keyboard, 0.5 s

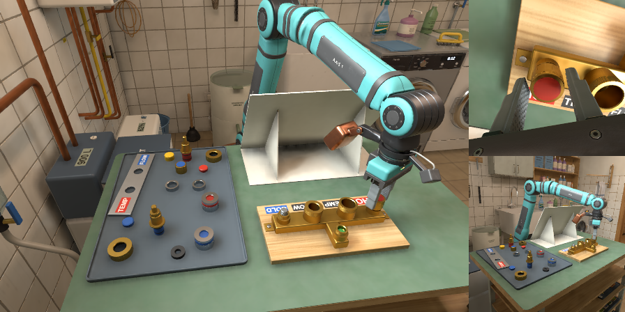R 336 481 502, 0 100 0, -82 0 -58, 41. Base. Camera 1392, 0 58 82, 100 0 0

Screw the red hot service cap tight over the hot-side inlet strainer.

> q57
